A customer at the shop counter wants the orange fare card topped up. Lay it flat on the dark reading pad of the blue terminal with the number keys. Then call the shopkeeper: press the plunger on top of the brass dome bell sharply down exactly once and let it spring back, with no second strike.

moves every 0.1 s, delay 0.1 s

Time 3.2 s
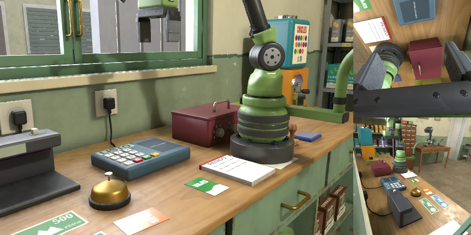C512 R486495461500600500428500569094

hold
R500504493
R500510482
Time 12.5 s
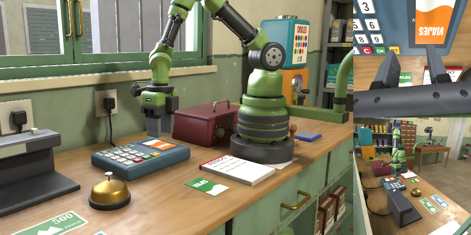C512 R486552447498600499550502587035

R476484442499477503482
R476489441499476503500
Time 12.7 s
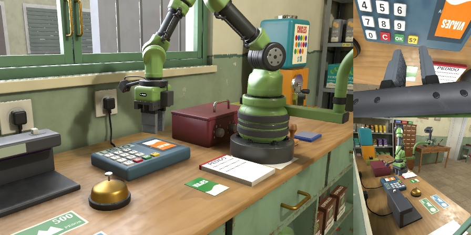C512 R483549440497600499541502591024

R475492440499476503495
R475496439499477503500
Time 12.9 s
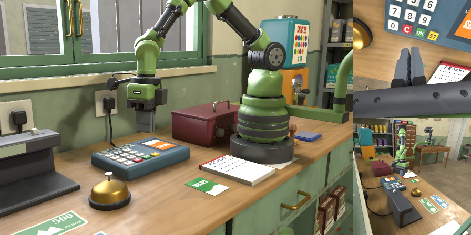C512 R478546428495600498525503597000

R475499440499477503500
R477504444499477503500
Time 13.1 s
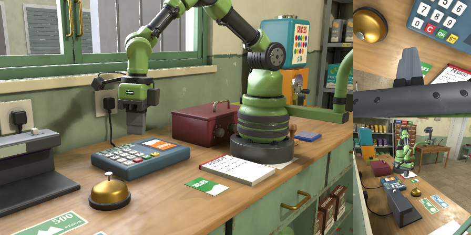C512 R473546417494600497511504599000

R479507449499477503500
R484512461499479503500
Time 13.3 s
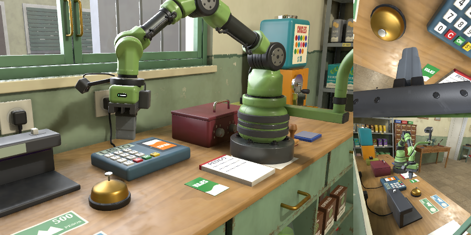C512 R469546408493600496498504600000

R489514473499482503500
R494512485500488502500
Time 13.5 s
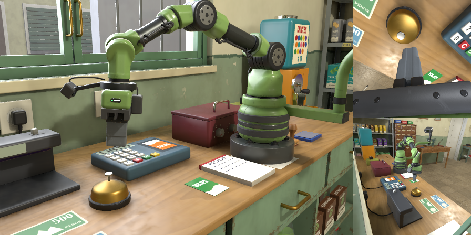C512 R467548402492600495486504599000

hold
hold
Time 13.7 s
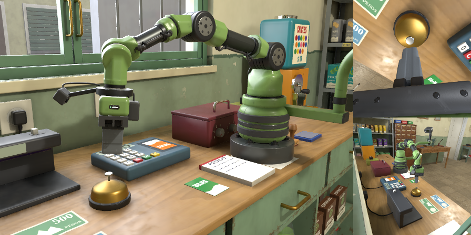C512 R466550399492599494480504598000

hold
hold
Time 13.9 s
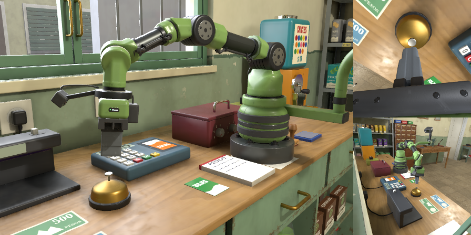C512 R466550399492599494478504597000

R499523500
R500542499
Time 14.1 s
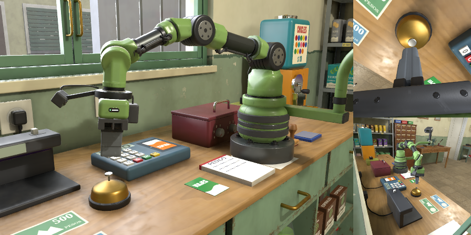C512 R466550399492599494478504597000

R500541499
R500519499499500500500
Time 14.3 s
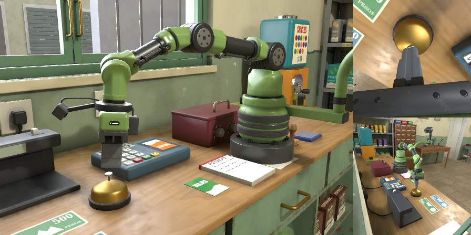C512 R466560399492600494478504597000

R500484500
R500461500
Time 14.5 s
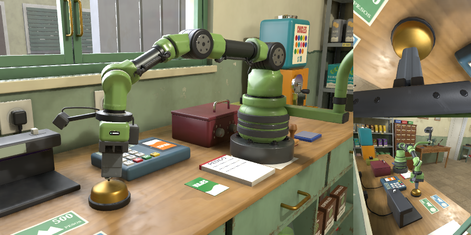C512 R466561399492599494478504597000

R500451500
R500456500
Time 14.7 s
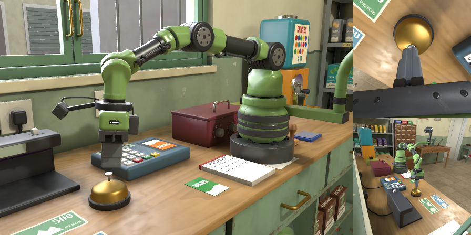C512 R466551399492599493478505597000

R501472500
hold
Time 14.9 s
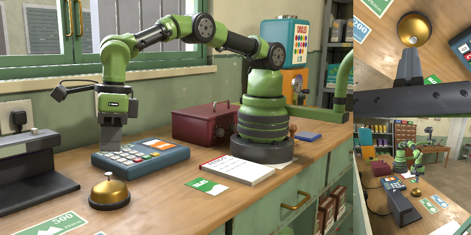C512 R466545399492599493478505597000

R500496500
hold
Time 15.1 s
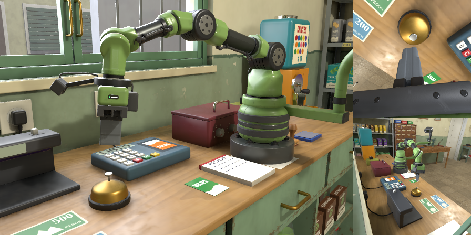C512 R466544399492599493478505597000

hold
hold
R510485508500500500540
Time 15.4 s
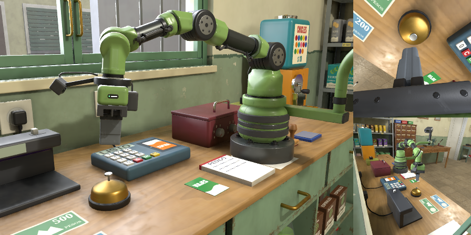C512 R466544399492599494478505597000

R520470515500500500540
R528464521500500500540
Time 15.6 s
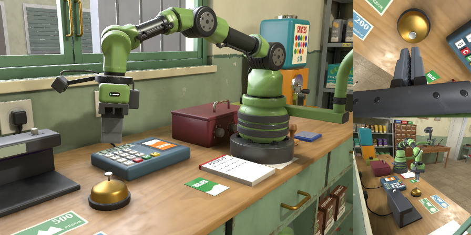C512 R468540401492599493478505597025

R530469523500500500540
R524480518500500500540
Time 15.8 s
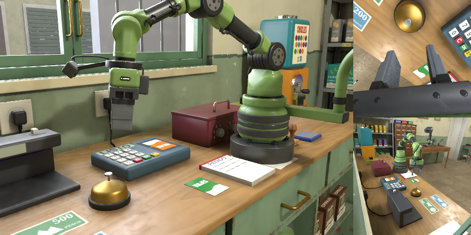C512 R473534404491599493478505597064

R514490511501500500530
hold
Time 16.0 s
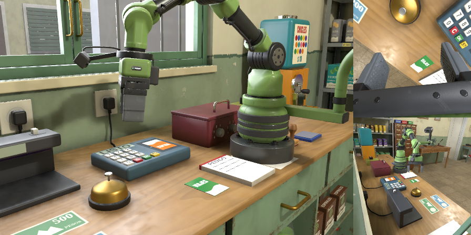C512 R476532407491599493478505597094

hold
hold
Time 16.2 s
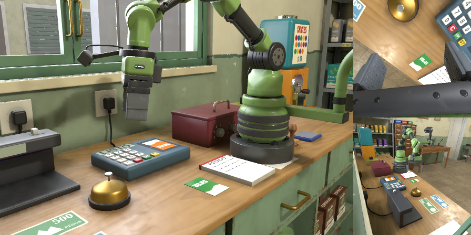C512 R477532407491599494478504597094

hold
hold
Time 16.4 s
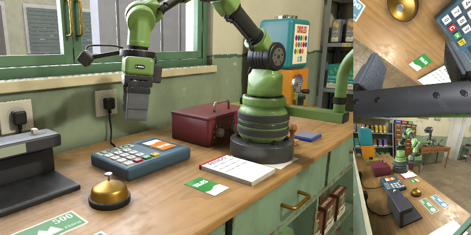C512 R477532407491599494478504597094

hold
hold
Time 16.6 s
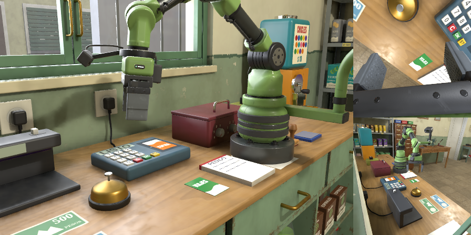C512 R477532407491599494478504597094

hold
hold
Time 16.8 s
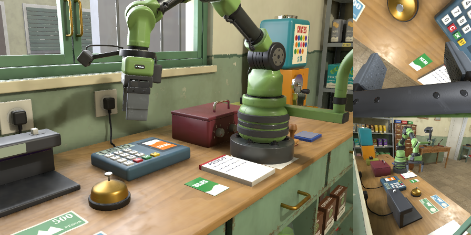C512 R477532407491599494478504597094

hold
hold
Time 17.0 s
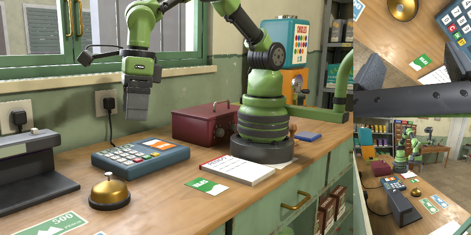C512 R477532407491599494478504597094

done
